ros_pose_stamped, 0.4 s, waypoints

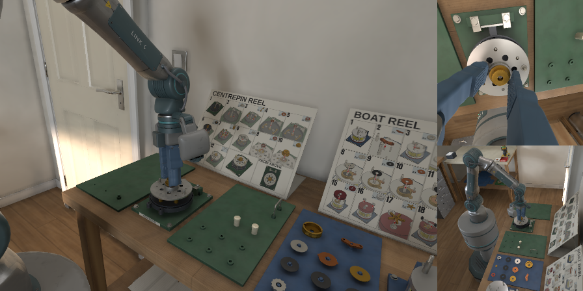R 216 -365 90, -14 -2 -99, -97 -21 14, 36. Base. Camera -368 -244 431, 86 -35 -37, -35 -93 7
pose: {position: {x: 0.2160, y: -0.3654, z: 0.0905}, orientation: {x: 0.775, y: -0.628, z: -0.045, w: 0.053}}
gripper: {position: 0.0364}
base: {forward: 0.0000, left: 0.0000, turn_left: 0.000}

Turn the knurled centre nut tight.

pose: {position: {x: 0.2200, y: -0.3678, z: 0.0902}, orientation: {x: 0.844, y: -0.531, z: -0.039, w: 0.058}}
gripper: {position: 0.0244}
base: {forward: 0.0000, left: 0.0001, turn_left: 0.000}
